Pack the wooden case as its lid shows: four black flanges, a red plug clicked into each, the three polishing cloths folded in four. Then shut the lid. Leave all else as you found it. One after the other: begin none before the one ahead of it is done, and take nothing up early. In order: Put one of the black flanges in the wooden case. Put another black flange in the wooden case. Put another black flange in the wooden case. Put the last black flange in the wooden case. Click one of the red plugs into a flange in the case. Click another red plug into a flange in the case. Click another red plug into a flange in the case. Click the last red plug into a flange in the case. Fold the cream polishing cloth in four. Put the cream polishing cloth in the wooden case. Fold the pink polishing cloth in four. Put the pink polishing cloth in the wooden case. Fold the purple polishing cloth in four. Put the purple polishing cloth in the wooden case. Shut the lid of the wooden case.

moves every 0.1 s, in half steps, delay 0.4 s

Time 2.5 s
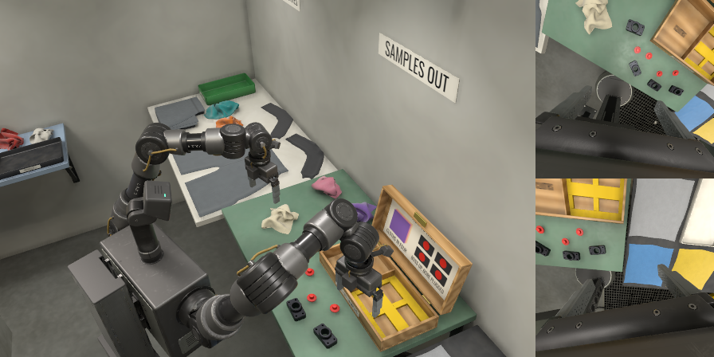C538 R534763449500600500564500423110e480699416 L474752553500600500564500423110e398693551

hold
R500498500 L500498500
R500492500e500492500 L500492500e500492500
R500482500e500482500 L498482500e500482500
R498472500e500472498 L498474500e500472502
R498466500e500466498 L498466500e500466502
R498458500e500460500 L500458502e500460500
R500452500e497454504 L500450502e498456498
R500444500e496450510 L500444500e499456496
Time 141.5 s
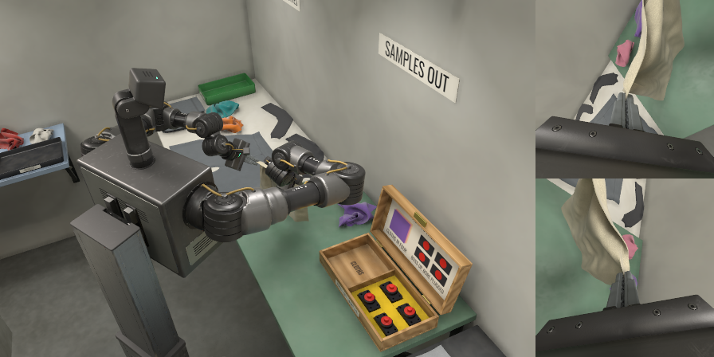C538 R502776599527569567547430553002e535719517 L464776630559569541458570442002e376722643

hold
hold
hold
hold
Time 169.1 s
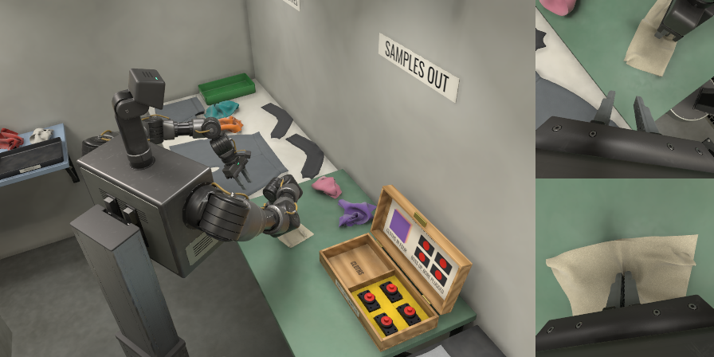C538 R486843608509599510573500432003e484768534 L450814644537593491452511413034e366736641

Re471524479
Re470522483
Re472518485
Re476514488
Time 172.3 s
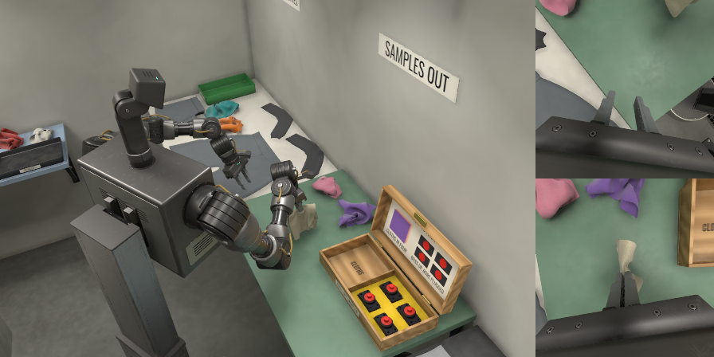C538 R505809593525596514549500413003e479783514 L450815644537593491452511413034e367736641

R535488475500510498500
R530490479500508498500
R523492484500508498500
R516494487
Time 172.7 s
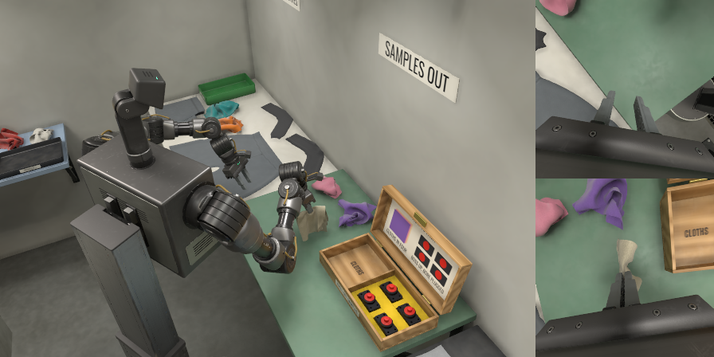C538 R513806587527596513543500410003e482784511 L451814644537593491452511413034e367736641

R512496492500504500500
R507498493
hold
hold
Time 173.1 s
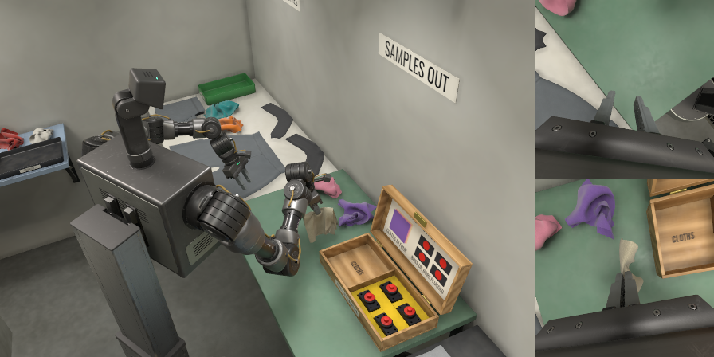C538 R520804583529595511537500407003e484784509 L451814644537593491452511413034e367736641

hold
hold
hold
hold
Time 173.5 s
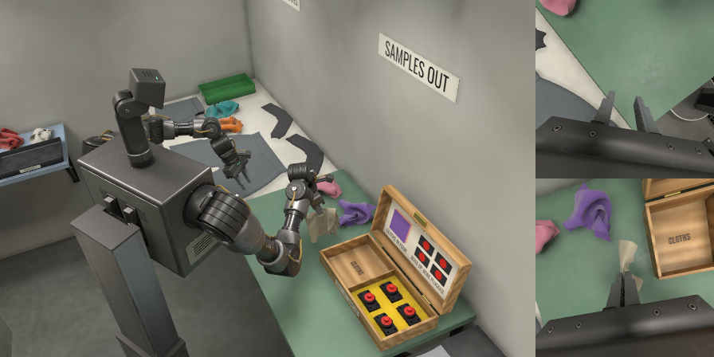C538 R520804582528595511536500407003e485784508 L451815644537593491452511413034e367736641

hold
hold
hold
hold
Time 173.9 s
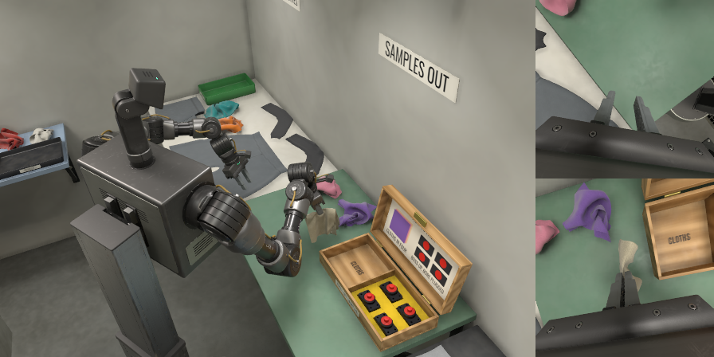C538 R520804582528595511536500407003e485784508 L451815644537593491452511413034e367736641

hold
hold
hold
hold
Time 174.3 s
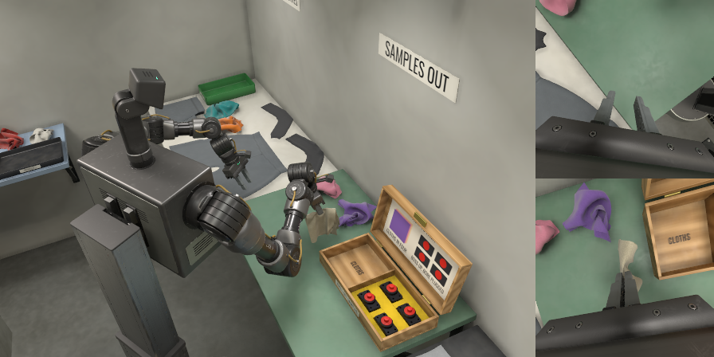C538 R520804582528595511536500407003e485784508 L451815644537593491452511413034e367736641

hold
hold
hold
R502500498
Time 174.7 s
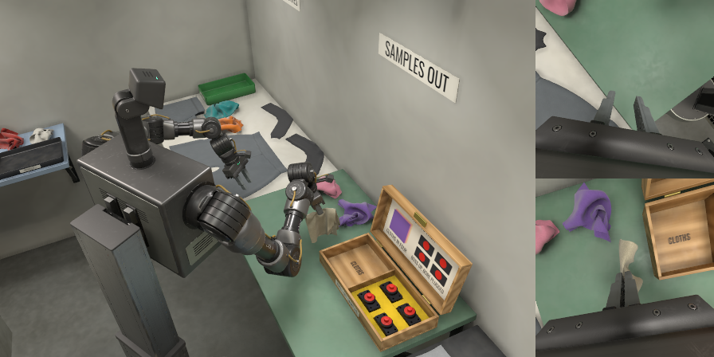C538 R520804582528595511536500407003e485784508 L451815644537593491452511413034e367736641

R506500499
R513502496
R517504495
R524506492500500502500
R528508488
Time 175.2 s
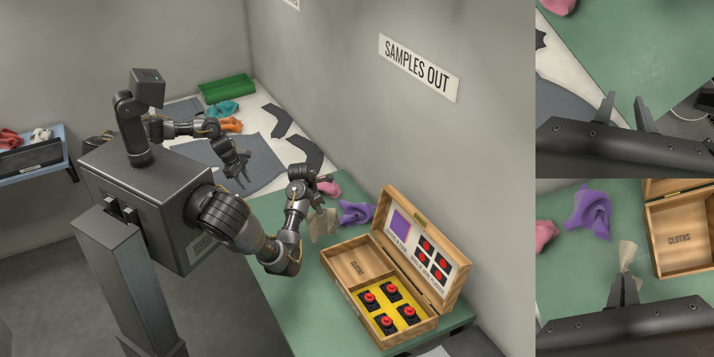C538 R521804582528595511536500407003e485784508 L450814644537593491452511413034e367736641

R535508488499500504500
R539510484
R539510484499502504500
R537510482
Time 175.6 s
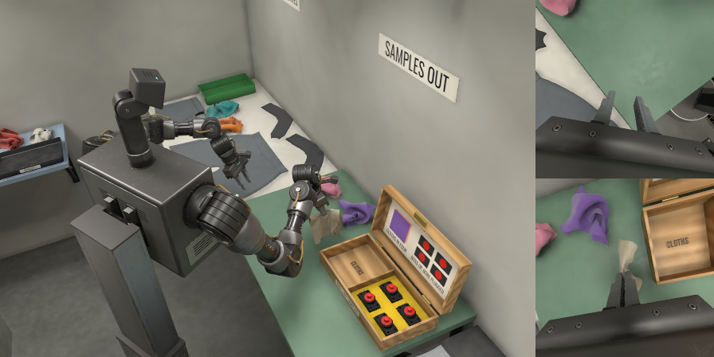C538 R526805581527596511537500407003e486784508 L451815644537593491452511413034e367736641

R534510477498500502500
R531512471498500502500
R526514468
R520514463499500504500
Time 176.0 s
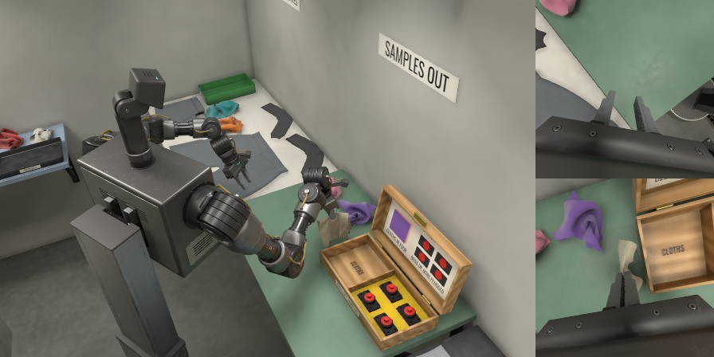C538 R534807577525596510536501407003e487783508 L451815644537593491452511413034e367736641

R519514461
R519514461498500502500
R519516461498502502500
R517516460497502504500
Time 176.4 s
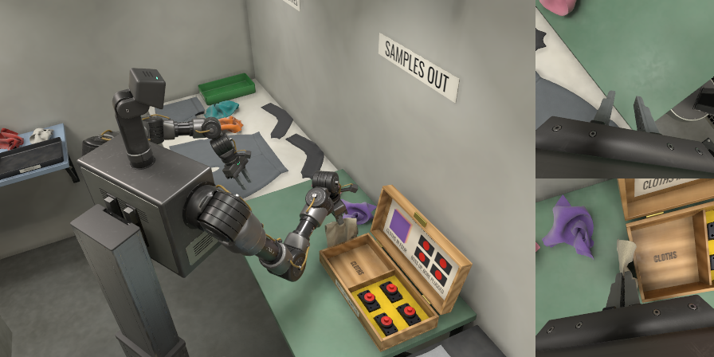C538 R539810571523597509536500407003e487784505 L451815644537593491452511413034e367736641

R517516460
R514518462500500502500
R514518466501500504500
R513518468503500505500
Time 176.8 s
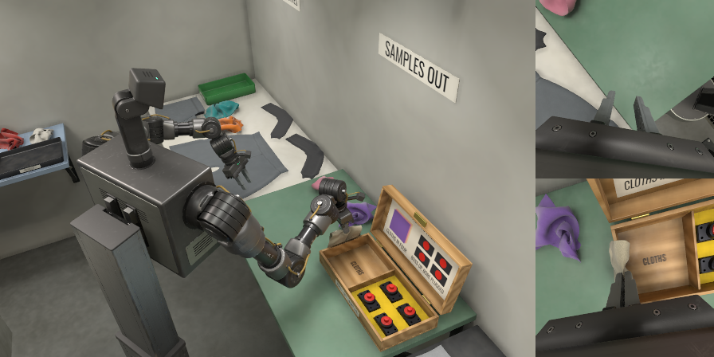C538 R543814563521597508536500407003e486786501 L451815644537593491452511413034e367736641

R511520469503500505500
R511522471503498505500
R511522473505498505500
R511520473505500505500
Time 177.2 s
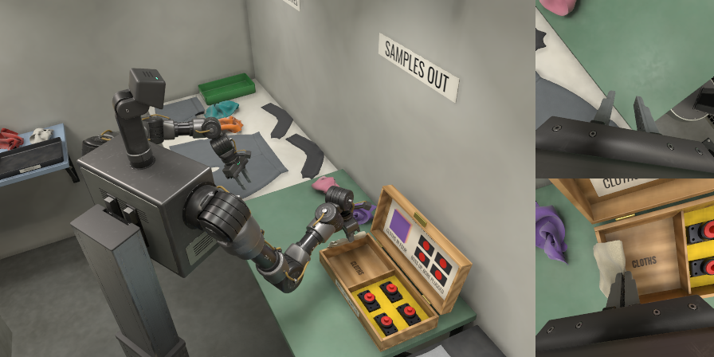C538 R546817555518598509536502407003e484788498 L450814644537593491452511413034e367736641

R511522473505500505500
R511522473503500505500
R509522473503500505500
R509520473505498505500
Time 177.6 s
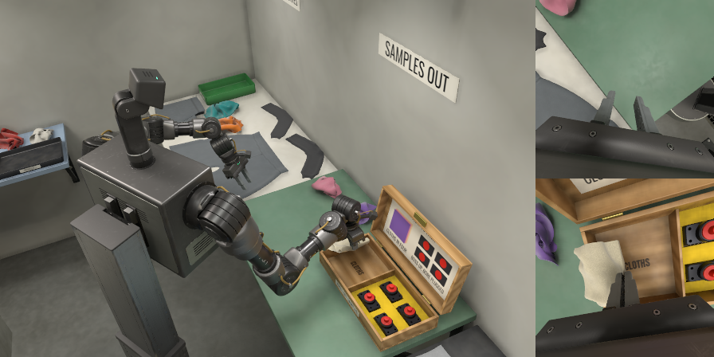C538 R548822550514598513537507407003e481789498 L451815644537593491452511413034e367736641

R508522477505498505500
R508522479503500505500
R508522479503500505500
R510520479503500505500
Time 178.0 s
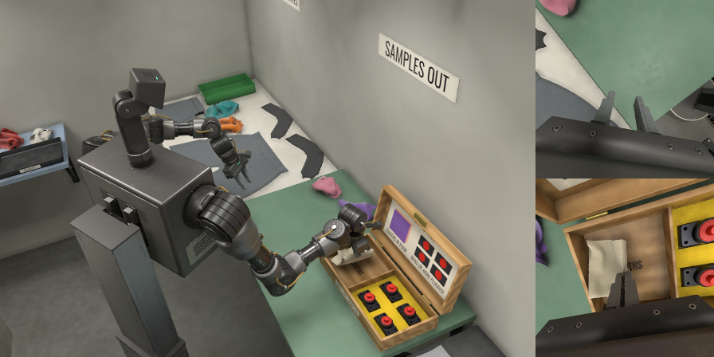C538 R550826544510598516538511408003e478790498 L451815644537593491452511413034e367736641

R507520483503500505500
R507522485504500503500
R505522485504500503500
R505520485504500503500
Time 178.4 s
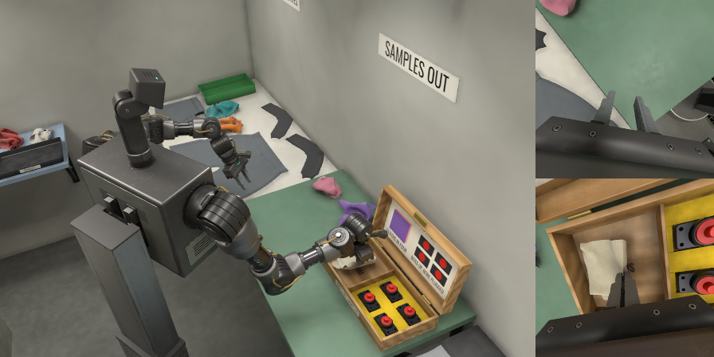C538 R552831540507598519538515409003e478789499 L451815644537593491452511413034e367736641

R504518487504500503500
R504516488502500502500
R503512492502500502500
R505510493502500502500
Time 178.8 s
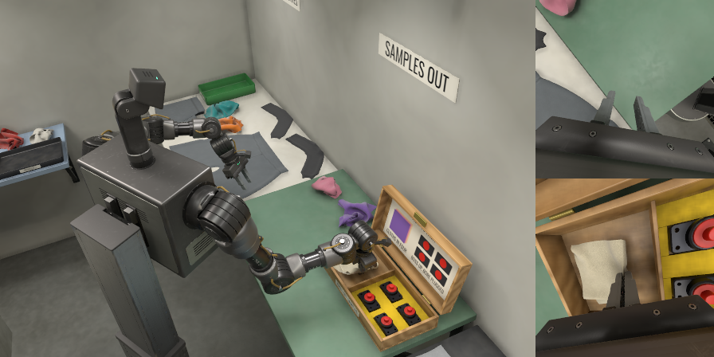C538 R553836537504598522537518409003e478789500 L450815644537593491452511413034e367736641

R503506494
R501504496
hold
hold
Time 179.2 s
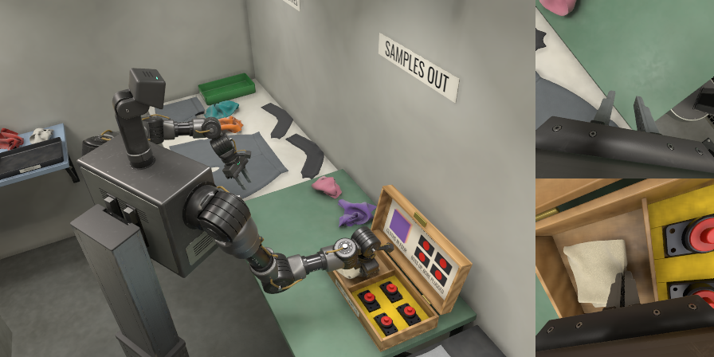C538 R554839535502597523538521410003e478789500 L451815644537593491452511413034e367736641

hold
R500498502
R499494504
R497488508498500498500
R494484511496500497500
R493480515494502497500
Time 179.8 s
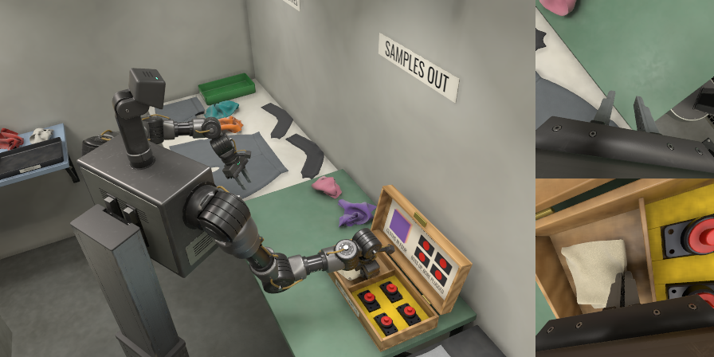C538 R554839534502597523537520410003e479789500 L450815644537593491452511413034e367736641

R493474519495502495500
R490470523495500493500
R489466527493500493500
R489462529493502493500
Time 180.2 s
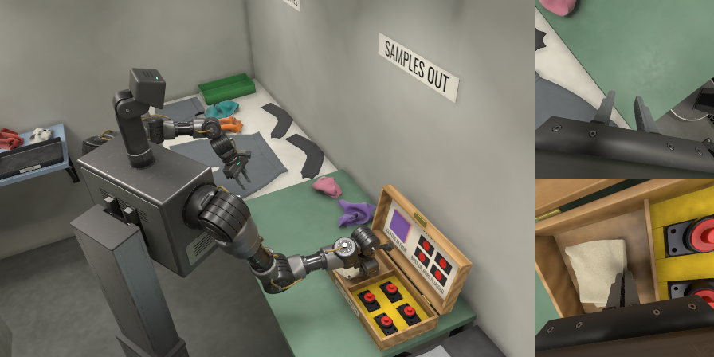C538 R553837536504598521538518409003e478789499 L451815644537593491452511413034e367736641

R488462526493502493500
R488460522493504493500
R489456516495508493500
R488452510501516492500
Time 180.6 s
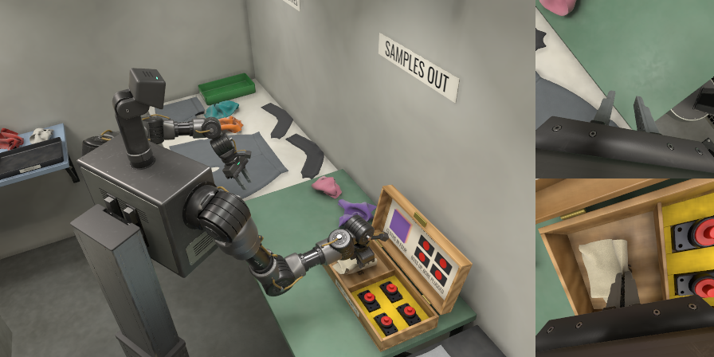C538 R551830541509598516538512408003e479790497 L451815644537593491452511413034e367736641

R487450506506522491500e493504493
R486448500508526491500
R486448498510526491500
R488448496510528491500
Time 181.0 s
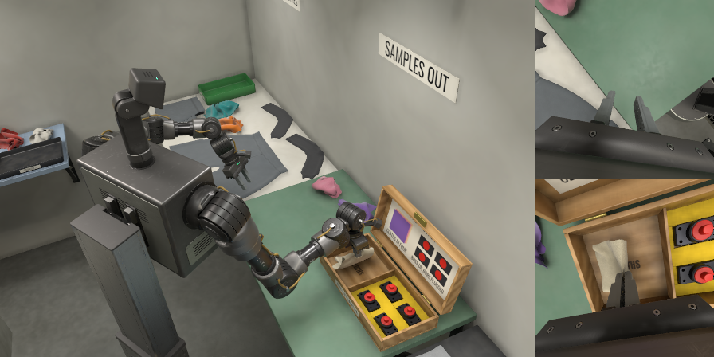C538 R549821545515598512534506406003e480790495 L451815644537593491452511413034e367736641

R489448494508528489500
R487452492508528491500
R483458491510526491500
R481468493511528496500
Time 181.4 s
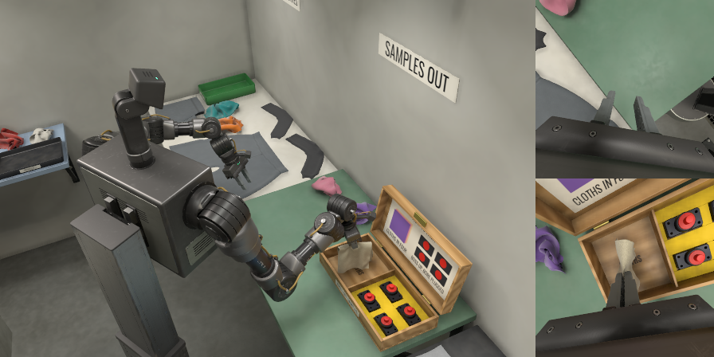C538 R546811546524596514517510402003e479791492 L450815644537593491452511413034e367736641

R479476490511530498500
R477484490512532502500
R474492488514532502500
R474496488516532503500
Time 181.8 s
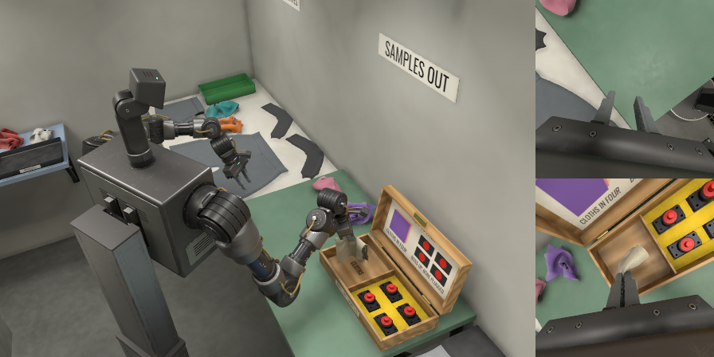C538 R543800544534593515496517402003e481791487 L451814644537593491452511413034e367736641

R472500487516532503500
R472500487516530503500
R472502487514530502500
R474500488513532504500
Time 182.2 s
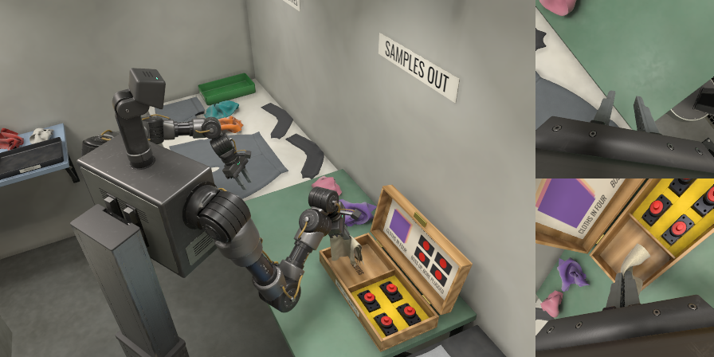C538 R538798542536592515476525406003e480792482 L451815644537593491452511413034e367736641

R472500487513532504500
R472500485516532503500
R472502485516532503500
R472500485516532503500
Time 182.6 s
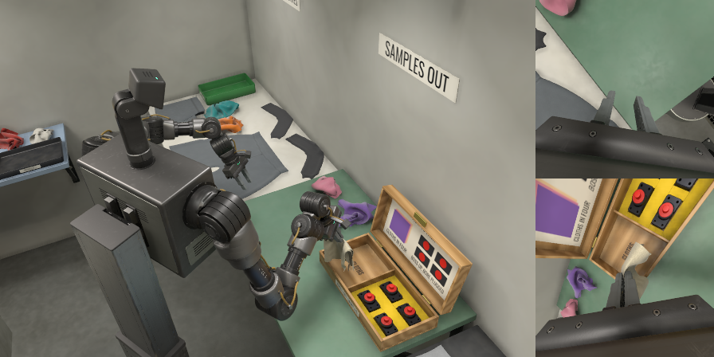C538 R532798539538591517456534417003e478793476 L450814644537593491452511413034e367736641

R472502487513532504500
R472502487513532504500
R474500488514530502500
R476500488514528502500
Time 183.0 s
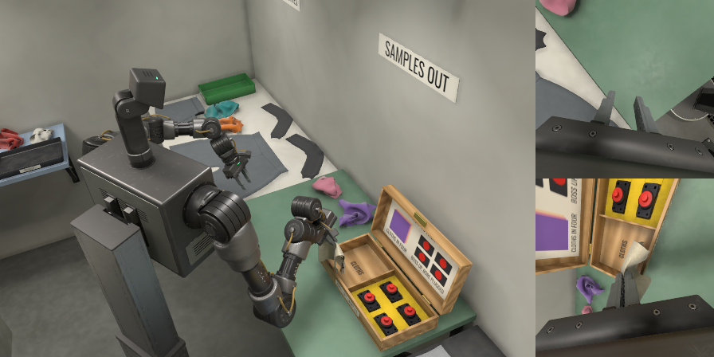C538 R527798536540590518438541433003e476794469 L450814644537593491452511413034e367736641

R480500488512524502500
R483500493510520502500
R487500494506516501500
R490500496504510503500
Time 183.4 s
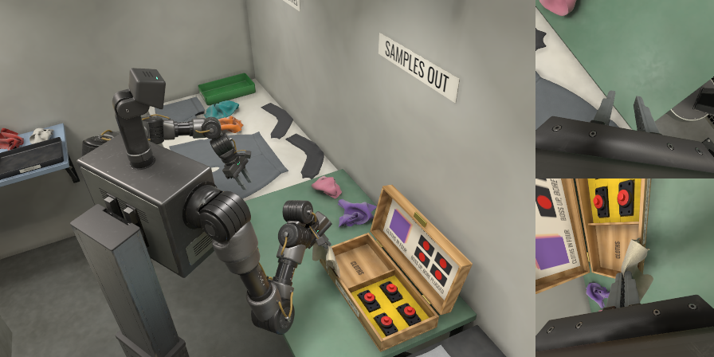C538 R521798534542589517424545453003e475794464 L451815644537593491452511413034e367736641

R494500497504506503500
hold
hold
hold
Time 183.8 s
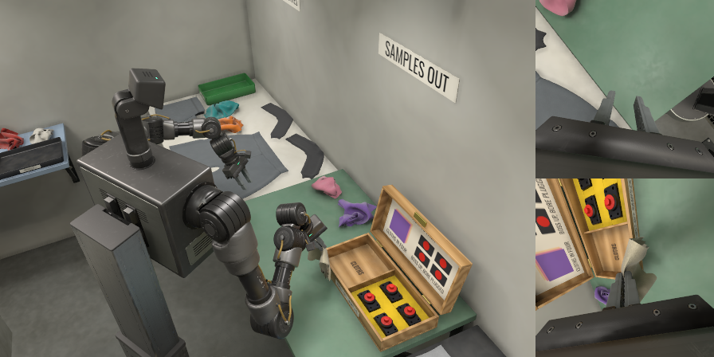C538 R518798532544588517418547466003e475794462 L450814644537593491452511413034e367736641

hold
hold
hold
hold
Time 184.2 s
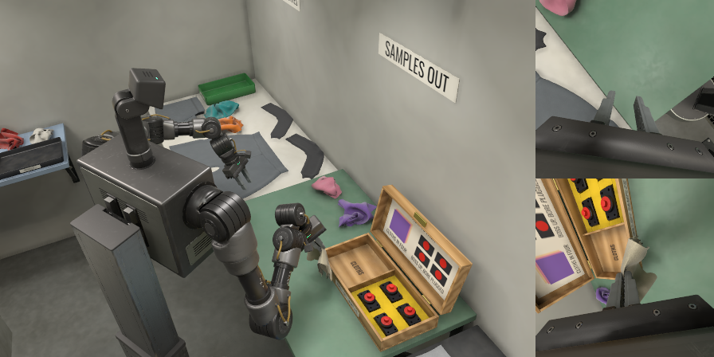C538 R517799532543589517417546468003e474794461 L450814644537593491452511413034e367736641

hold
hold
hold
hold
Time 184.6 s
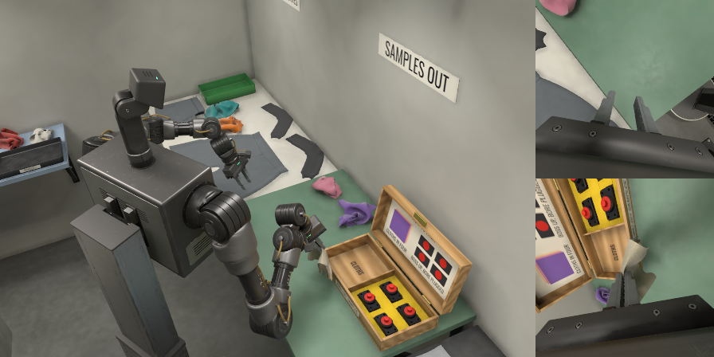C538 R517799532543589517417546468003e474794461 L451815644537593491452511413034e367736641

hold
hold
hold
hold
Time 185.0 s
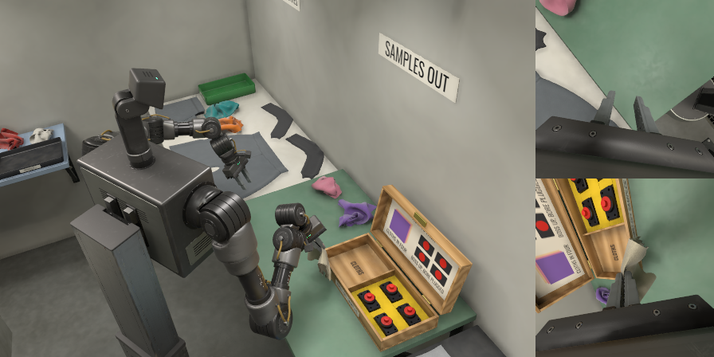C538 R517799532543589517417546468003e474794461 L451815644537593491452511413034e367736641

hold
hold
hold
hold
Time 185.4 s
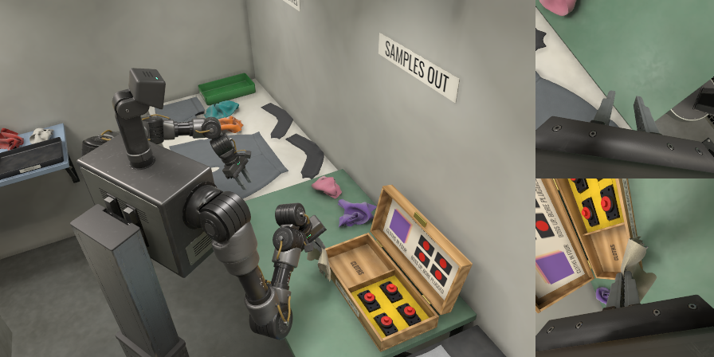C538 R517799532543589517417546468003e474794461 L451814644537593491452511413034e367736641

hold
hold
hold
R500502500
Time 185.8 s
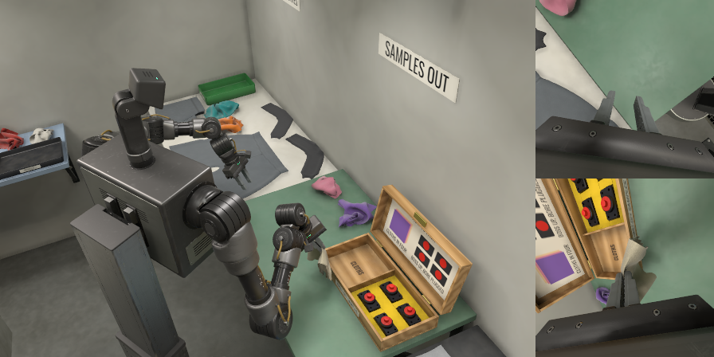C538 R517799532543589517417546468003e474794461 L451815644537593491452511413034e367736641

R502506500
R506512501498500502500
R508516503
R509522506499502504500
